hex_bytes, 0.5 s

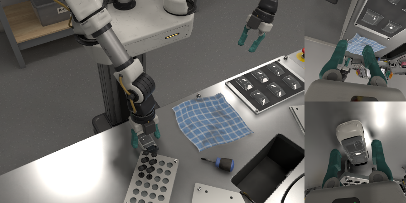R -19 760 537, 6 99 -11, 88 0 47, 59. L 319 642 834, -33 91 -26, 62 0 -79, 30. Camera 788, 0 74 67, 100 0 0

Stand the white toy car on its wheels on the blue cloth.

80A7FD83F80B7F27FB81E80080080080080080094F
